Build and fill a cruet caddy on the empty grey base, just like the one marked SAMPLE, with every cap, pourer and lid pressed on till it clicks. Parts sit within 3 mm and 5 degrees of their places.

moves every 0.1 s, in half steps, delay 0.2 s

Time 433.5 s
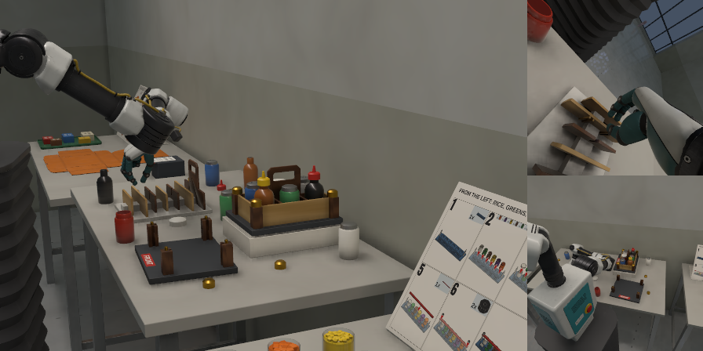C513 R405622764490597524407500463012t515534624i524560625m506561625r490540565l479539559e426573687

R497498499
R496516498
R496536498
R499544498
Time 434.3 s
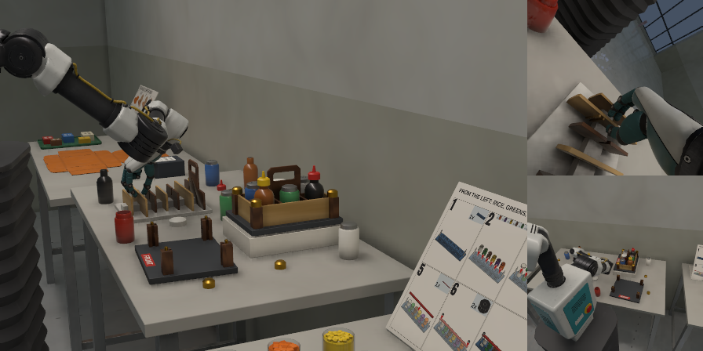C513 R405632764490597524407500463013t515532624i524561625m507561625r490540566l478539560e421578687

hold
Rt500504500i500498500m500496500
Rt500506500i500496500m500495500
Rm500495500
Rt500505500i500496500m500495500
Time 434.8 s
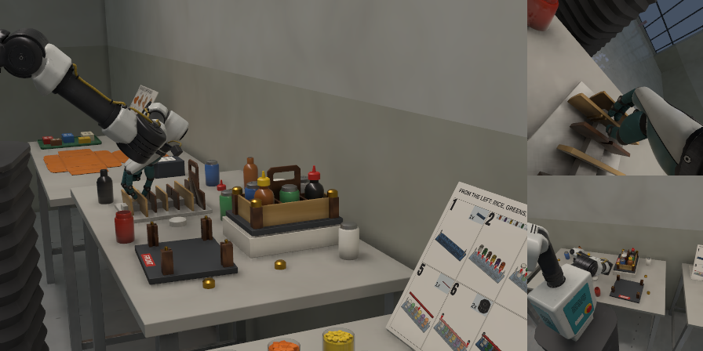C513 R405633764490597524407500463010t515534625i524560625m507559625r490540566l478539560e421578687

Rt500505500i500496500m500495500
Rt500500499i500496500m500500499
Rt500505499i499499500m499498499
Rt501513495i499496498m499494497r500500499l501500499
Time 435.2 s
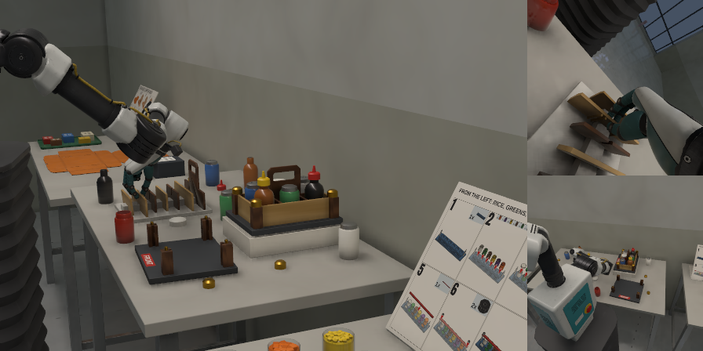C513 R405632764490597524407500463003t515538625i524555625m507555626r490540566l478539560e421578687

Rt502521492i498493497m499490496r500500497l501500497
Rt503524491i498490496m499489495
Rt502522491m499489494r500500497l501500497
Rr500500497l502498500
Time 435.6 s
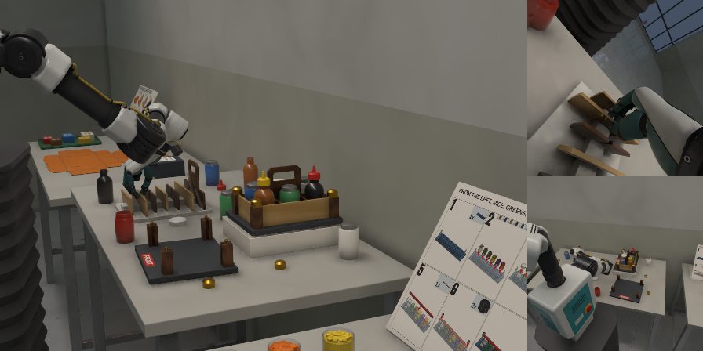C513 R405633764490597524407500463000t515540624i524555625m506554626r490540564l479539558e421578687

hold
hold
Rl501499502
hold
Rl501499502
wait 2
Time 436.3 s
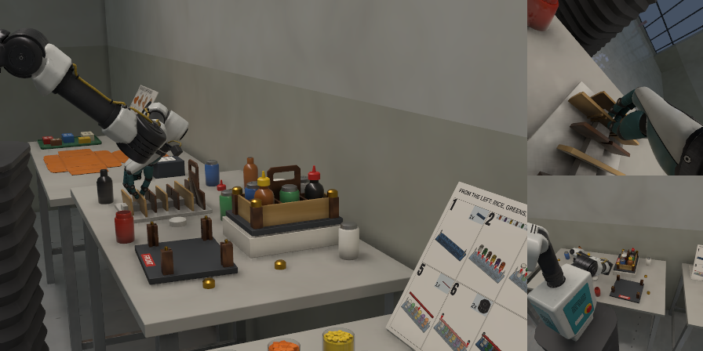C513 R405633764490597524407500463000t515540624i524555625m506554625r490540561l481536559e421578687

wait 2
R499478498
R499454498
R501428502500502500500
R504414507500508500500
R519410530500532500500
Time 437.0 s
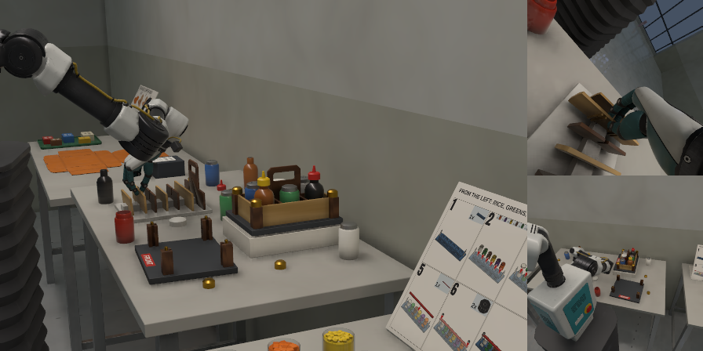C513 R405627764490597524407500463000t515540624i524555625m506554625r490540561l481536559e425574687

R534414554498556501500
R544426569499568503500
R548440572501570502500
R548446572503570501500
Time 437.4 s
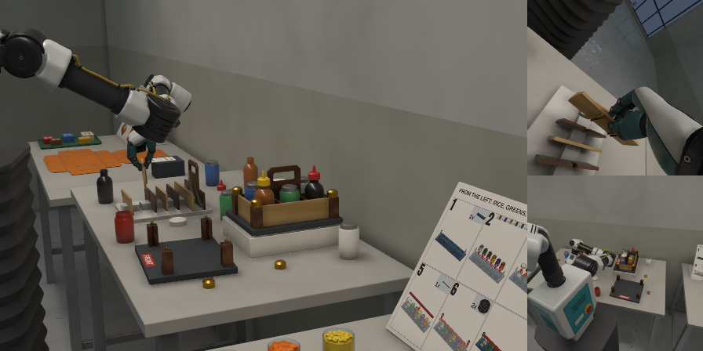C513 R411609772497597525400499490000t515540624i524555625m506554625r490540561l481536559e432562688

R544450569503570501500
R537458559503560501500
R528468544503544501500
R513482525502524499500
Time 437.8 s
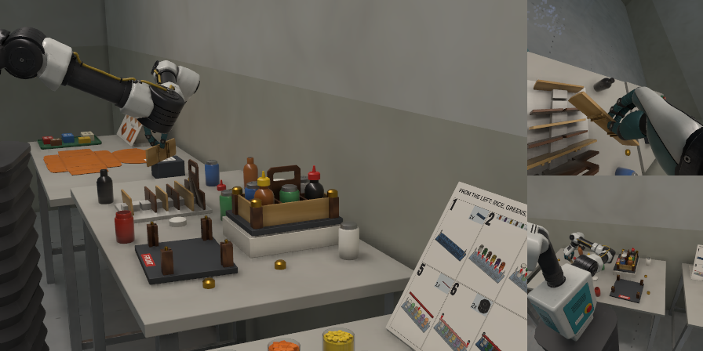C513 R421598787508597524408498540000t515540624i524555625m506554625r490540561l481536559e432561691

hold
hold
R498496497
hold
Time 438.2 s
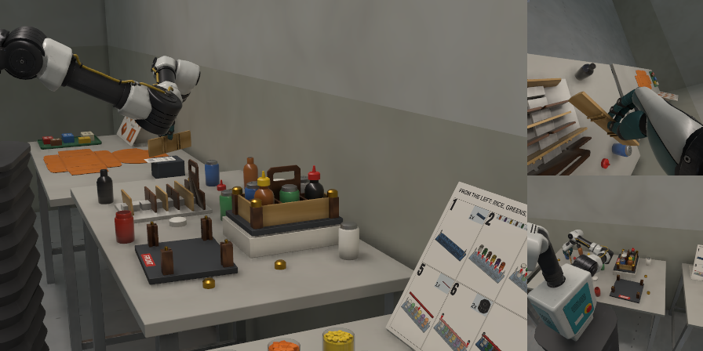C513 R424595792512597523415498553000t515540624i524555625m506554625r490540561l481536559e431562692

R496496498500502500500 B501502497
B504505490
B506509481
B508512473
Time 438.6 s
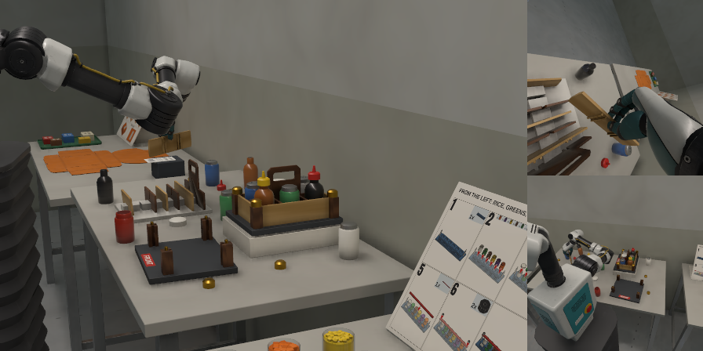C513 R425595791512597523416497555000t515540624i524555625m506554625r490540561l481536559e431561691

R496496500 B511515466
B514518460
B516521453
B518524446
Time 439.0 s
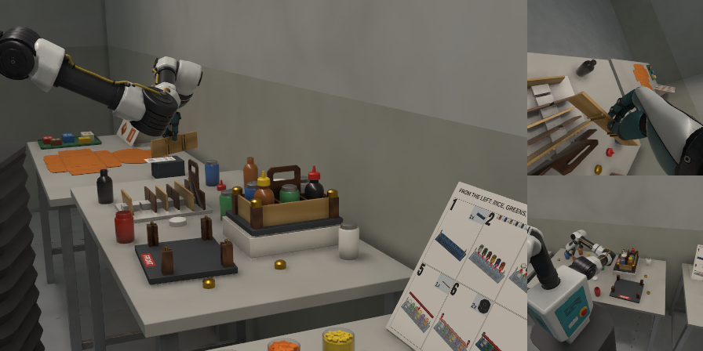C513 R430595785514597522421498562000t515540624i524555625m506554625r490540561l481536559e427561684

B520527440
B522529435
B524530431
B525532426
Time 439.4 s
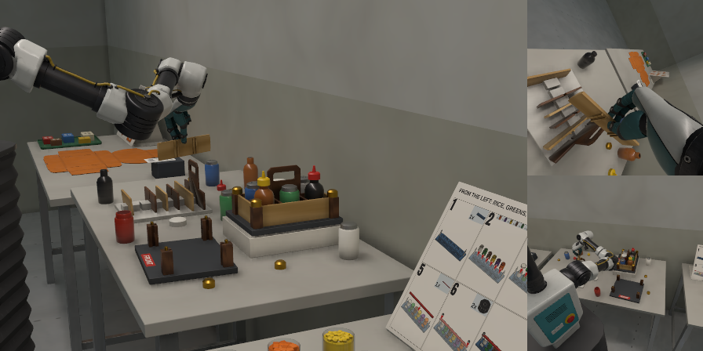C513 R439595771518597519433498574000t515540624i524555625m506554625r490540561l481536559e418561672

B526534423
B527535420
B528535420
B529536418
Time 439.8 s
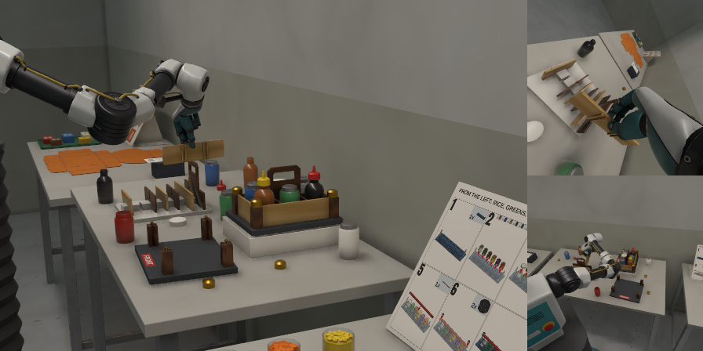C513 R446595751522597515452498587000t515540624i524555625m506554625r490540561l481536559e403561658

B529536417
B528535419
B528535419
B527534421
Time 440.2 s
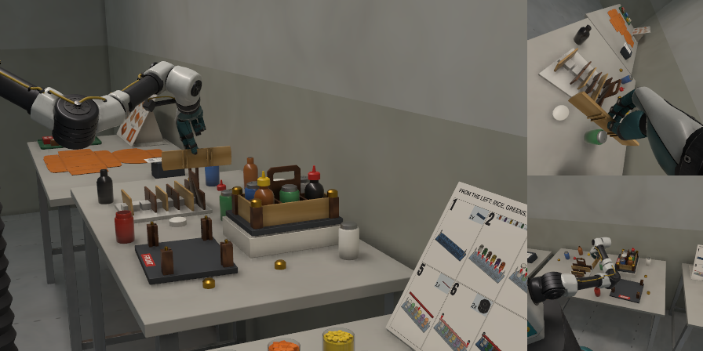C513 R449595727525597509475498597000t515540624i524555625m506554625r490540561l481536559e384561649

B526533424
B525532427
B524530431
B522528436
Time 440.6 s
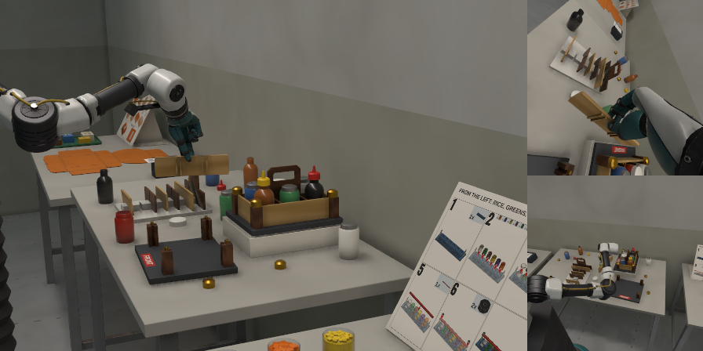C513 R446595705526597503499498600000t515540624i524555625m506554625r490540561l481536559e365561644

B520526442
B518523447
B515521453
B513518460
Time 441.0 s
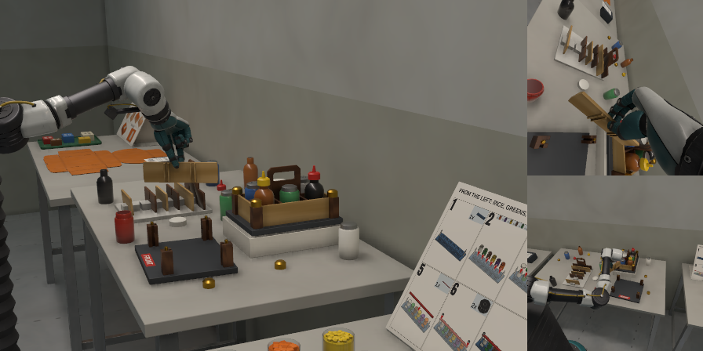C513 R441595688526597498518498598000t515540624i524555625m506554625r490540561l481536559e349561644

B511515467
B508511475
B506508482
B503504490
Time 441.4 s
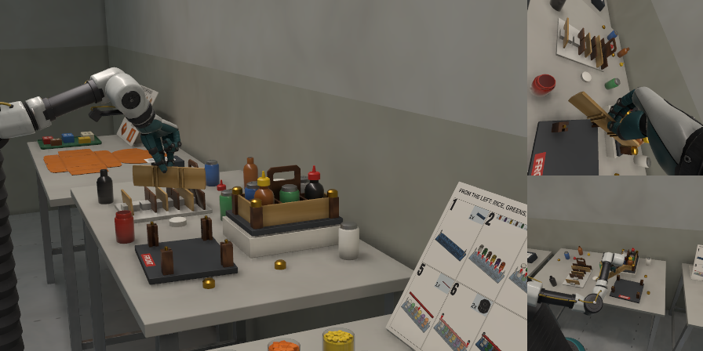C513 R435595678526597495529498596000t515540624i524555625m506554625r490540561l481536559e341561645

hold
hold
hold
hold
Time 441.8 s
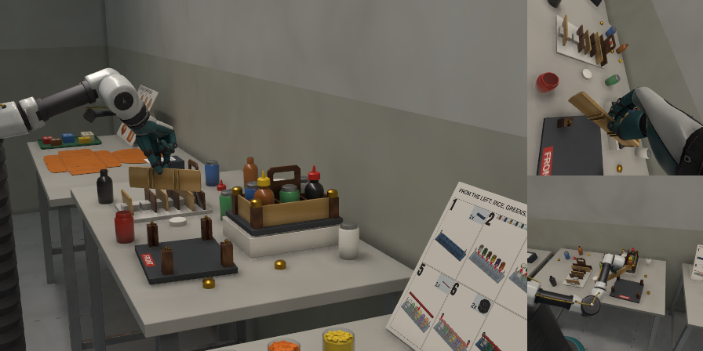C513 R434595676525597494532498595000t515540624i524555625m506554625r490540561l481536559e339561645

hold
hold
hold
hold
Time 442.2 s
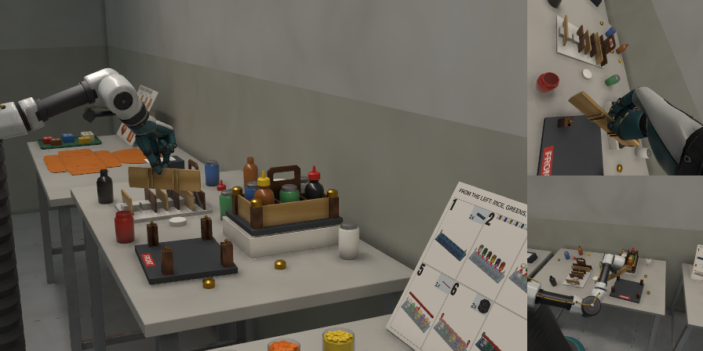C513 R434595676525597494532498595000t515540624i524555625m506554625r490540561l481536559e339561645

R515504493500516500500
R535512485500534500500
R553522476502550499500
R566528470501560497500
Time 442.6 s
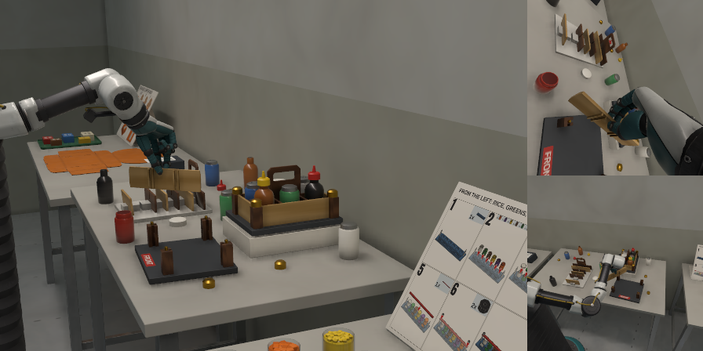C513 R436596675525597492539498592000t515540624i524555625m506554625r490540561l481536559e340564647

R573530466501568497500
R575530465499570498500
R575534465499570498500
R568536469498564497500
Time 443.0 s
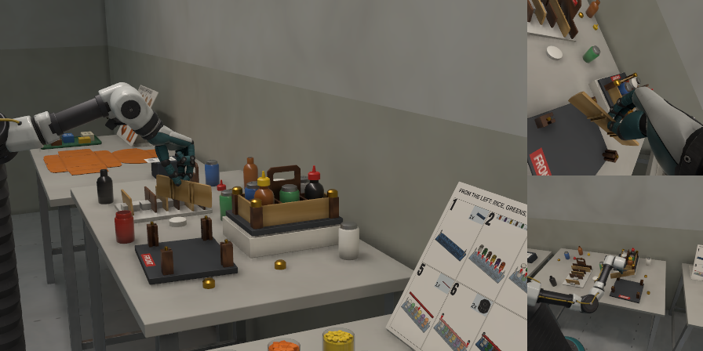C513 R451603667519597484575496566000t515540624i524555625m506554625r490540561l481536559e348572662

R550540478498548497500
R527538487496528498500
R510522494497514499500
R499504498
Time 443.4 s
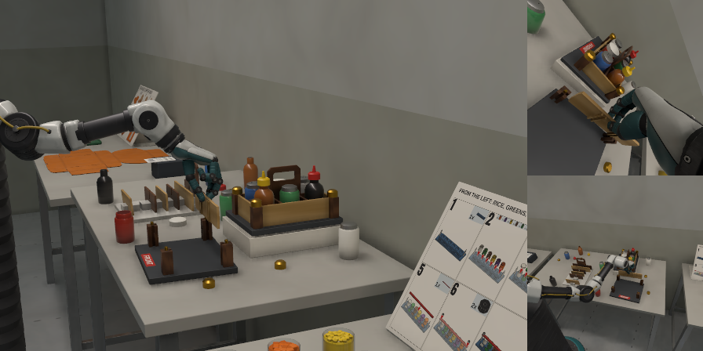C513 R463612661512597477595496532000t515540624i524555625m506554625r490540561l481536559e357572677

hold
R496496500499500498500
hold
R499496506
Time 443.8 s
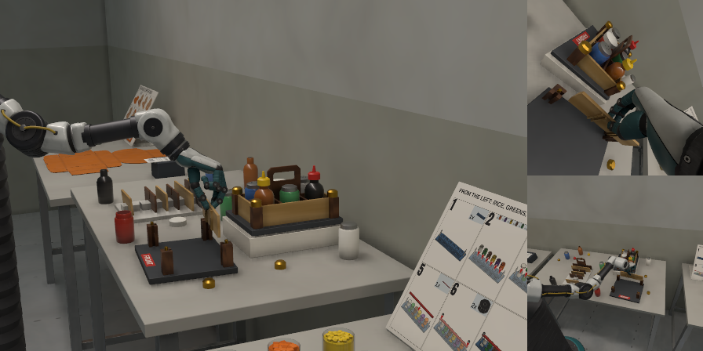C513 R464614660511596476596496528000t515540624i524555625m506554625r490540561l481536559e358572678

R506496520500496500500
R510496534500492500500
R508494528500492500500
R500494512
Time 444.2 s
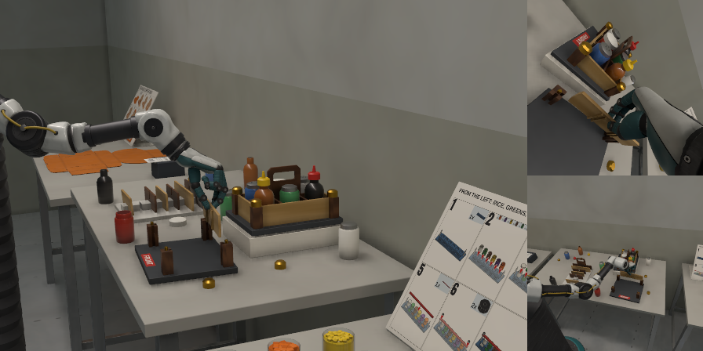C513 R466614663512596476595496530000t515540624i524555625m506554625r490540561l481536559e359572681

hold
hold
hold
hold
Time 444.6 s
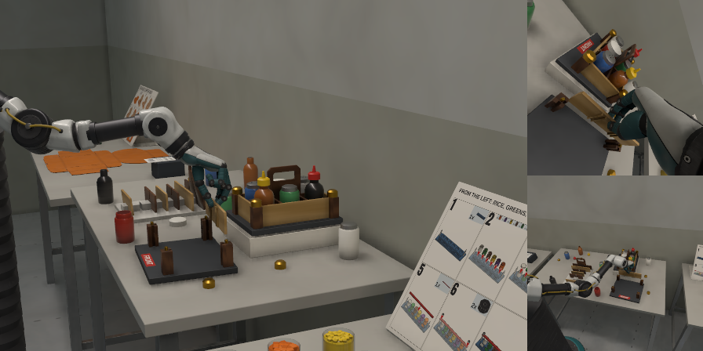C513 R466614665512596477594496533000t515540624i524555625m506554625r490540561l481536559e360571681

R496496500
R494496499
hold
R496494500
hold
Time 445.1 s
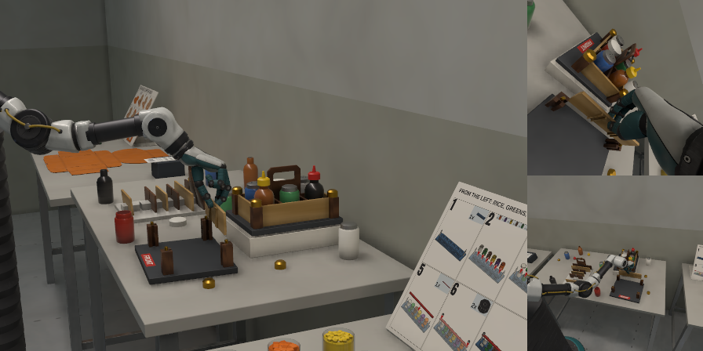C513 R466614665512596477594496533000t515540624i524555625m506554625r490540561l481536559e359572681

hold
R497508502
R497522502498500501500
R498530504
R498526504
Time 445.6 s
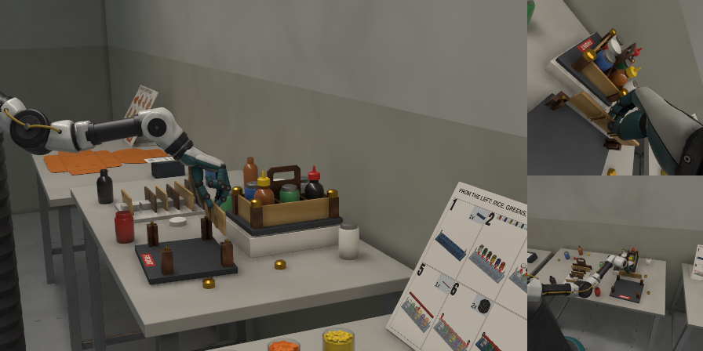C513 R466616665512596476594496533000t515540624i524555625m506554625r490540561l481536559e360572682

R497514502500500500500
hold
R496494500
hold
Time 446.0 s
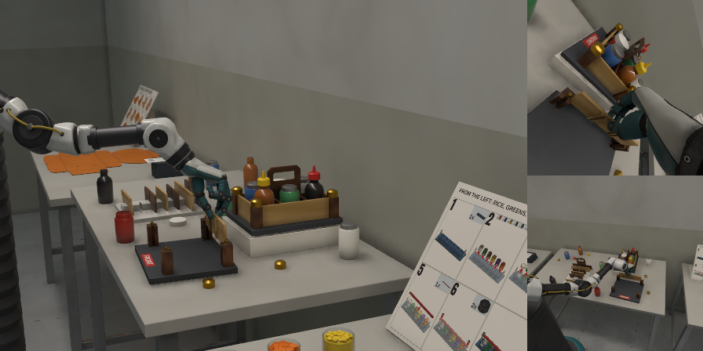C513 R466621665511596476594497533000t515540624i524555625m506554625r490540561l481536559e360571683

R496498500
R496518500
R497540502
R497548502
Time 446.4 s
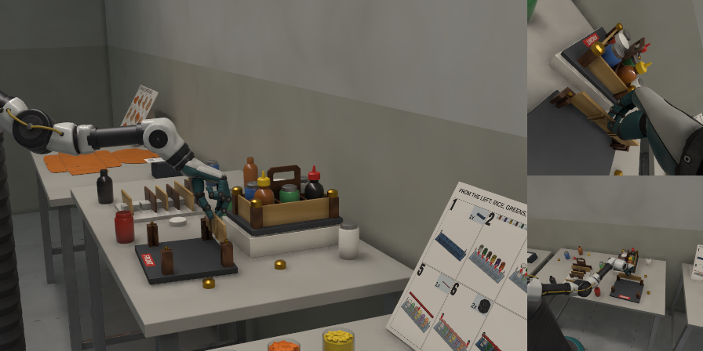C513 R466622665512596476594497533000t515540624i524555625m506554625r490540561l481536559e360572683

R497538502
R495518503
R495502503
R494498502
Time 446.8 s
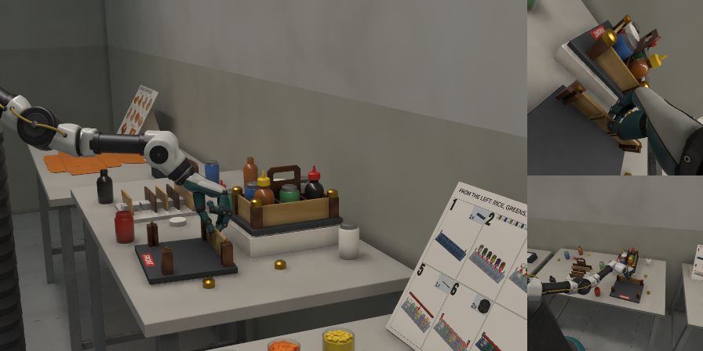C513 R466631665511596476594497533000t515540624i524555625m506554625r490540561l481536559e362570686

hold
Rt502516494i498492497m500492496l500499501
Rt500506498i499497499m500497499
Rt500499500i500501500m500501500l500501500
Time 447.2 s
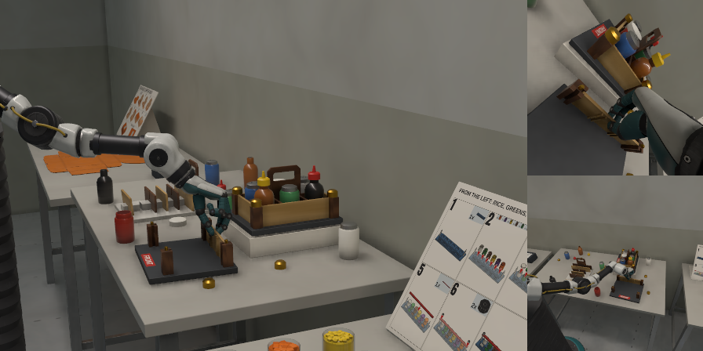C513 R466631665512596476594497533000t515540624i524555625m506554625r490540561l480536559e362570686

Rt500497500i500503500m499503500l500501499
Rt500495500i500505500m500505500
Rt500494500i500506500m500506500r500500502l500501500
Rt500496500i500503500r500500503
Rm500502500r500500504l500502501
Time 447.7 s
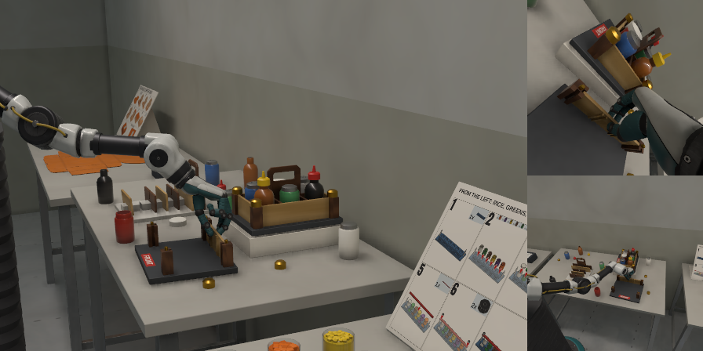C513 R466632665511596476594497533008t515536625i524559625m506558626r490540561l479536559e362570686

Rr500500502
Rr500500502
R496492500l500501500
R496474500l500501500
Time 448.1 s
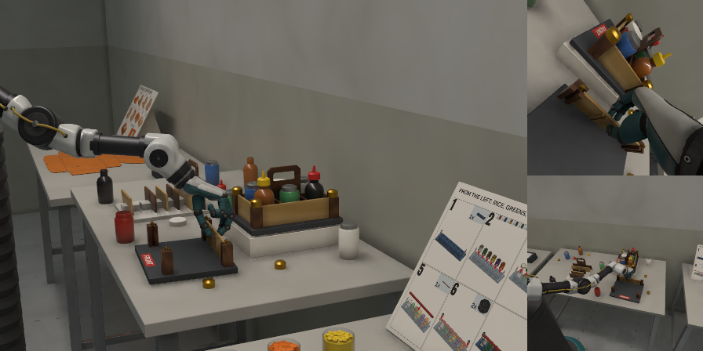C513 R466632665511596476594497533014t515533625i524561625m506562626r490540565l479538560e362570686

R495454503r500500501
R492432517500500500500
R488420536503500501500
R479434572507498503500
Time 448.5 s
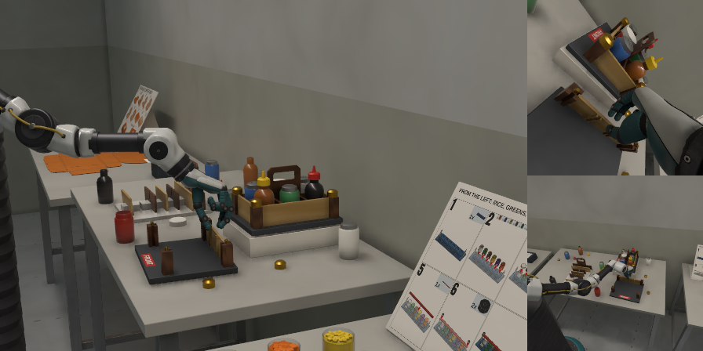C513 R466624666511596476595497533014t515533625i524561625m506562626r490540566l479539560e360573684

R471460604508498505500
R467484620508498505500
R468494625508498505500
R470500621509498506500
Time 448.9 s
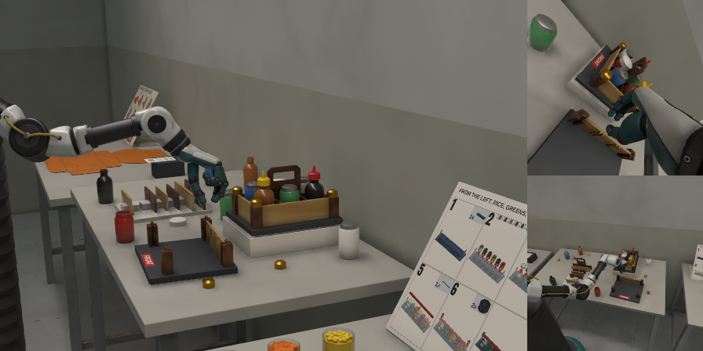C513 R461615686510598481594497534014t515533625i524561625m506562626r490540566l479539560e355579688

R469498619510498505500
R467498620509498504500
R467500623508498505500
R467500620508498505500
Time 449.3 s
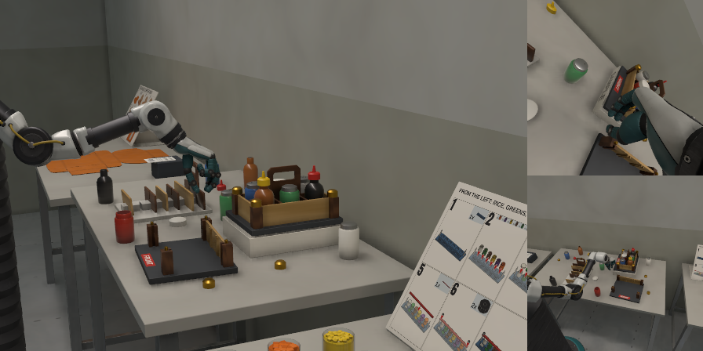C513 R455615712507599488594498535014t515533625i524561625m506562626r490540566l479539560e352585702

R469498619509498504500
R468500622509496504500
R468500622508496505500
R468502617508498505500
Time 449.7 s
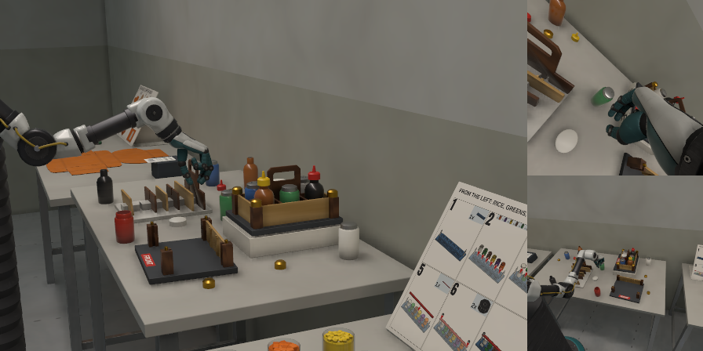C513 R448616738504600494593499536014t515533625i524561625m506562626r490540566l479539560e348587718

R469508612508498505500
R477522583507498503500
R486530549
R492522521
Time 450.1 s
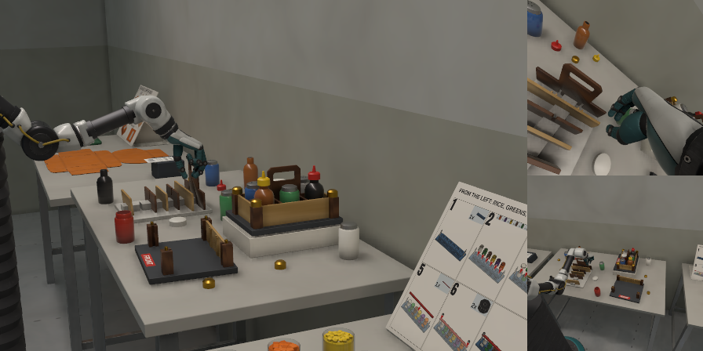C513 R442619760501600499593500538014t515533625i524561625m506562626r490540566l479539560e344585732

R497506507
R497498502
hold
R497500502
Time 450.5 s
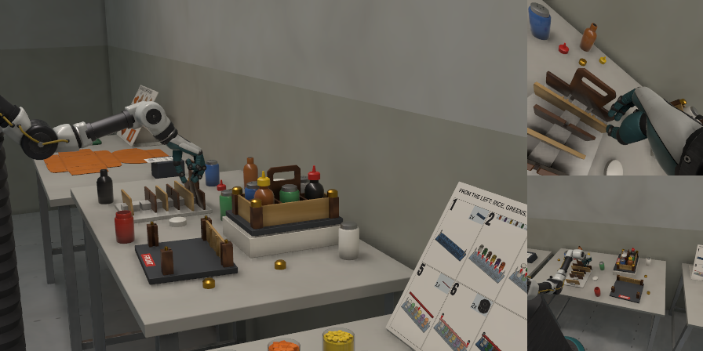C513 R442622763501600500593500538014t515533625i524561625m506562626r490540566l479539560e343585734

R498518501
R497538499501500502500
R497544499
R499538498
